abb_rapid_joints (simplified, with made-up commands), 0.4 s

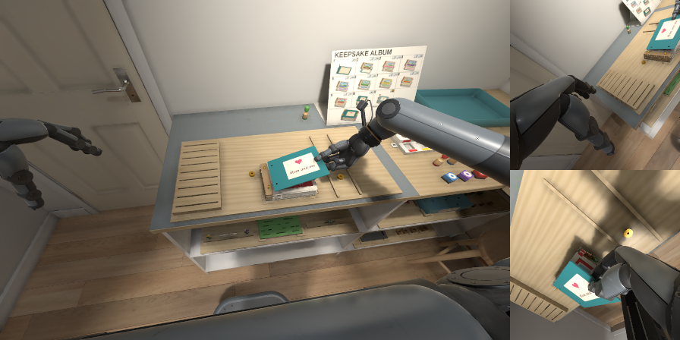R joints 18 85 -24 110 118 -70 110, 489 -265 120, -1 96 -28, -1 -28 -96, 0, tips 17 40 123, 24 54 124, 6 53 123, -14 43 56. L joints 67 146 -64 136 -48 46 164, 373 294 307, 0 1 -100, -94 34 0, 96, tips 17 13 122, 29 -106 123, 6 -107 125, -18 -107 121. Torso joints 676. Base. Head -8 52. Camera 125 -10 574, 61 -9 -79, -14 -99 0
T_ROB_R: MoveAbsJ [17.6,84.6,-23.9,110.2,118.1,-70.4,109.7], v10, fine, tool0;
T_ROB_R: g_MoveTo 0.0;
T_ROB_R: Set_thumb [16.7,40.3,122.8];
T_ROB_R: Set_index [24.2,54.4,123.8];
T_ROB_R: Set_middle [5.6,53.2,123.1];
T_ROB_R: Set_ring [-13.6,43.0,56.5];
T_ROB_L: MoveAbsJ [66.8,145.7,-64.2,136.3,-48.4,45.9,163.7], v10, fine, tool0;
T_ROB_L: g_MoveTo 96.0;
T_ROB_L: Set_thumb [16.9,12.7,121.9];
T_ROB_L: Set_index [29.1,-106.0,123.5];
T_ROB_L: Set_middle [5.6,-107.0,124.6];
T_ROB_L: Set_ring [-18.0,-107.0,121.0];
Set_torso [675.8];
Set_base [0.0,0.0,0.0];
Set_head [-7.9,51.9];

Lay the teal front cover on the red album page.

T_ROB_R: MoveAbsJ [15.4,84.5,-22.9,111.1,118.8,-67.3,107.9], v30, fine, tool0;
T_ROB_R: g_MoveTo 0.3;
T_ROB_R: Set_thumb [19.8,65.4,111.0];
T_ROB_R: Set_index [23.1,42.0,118.4];
T_ROB_R: Set_middle [5.6,40.8,115.8];
T_ROB_R: Set_ring [-13.5,43.1,56.5];
T_ROB_L: MoveAbsJ [66.9,145.8,-64.2,136.4,-48.4,45.9,163.7], v10, fine, tool0;
T_ROB_L: Set_thumb [16.8,12.6,122.0];
T_ROB_L: Set_middle [5.6,-106.9,124.6];
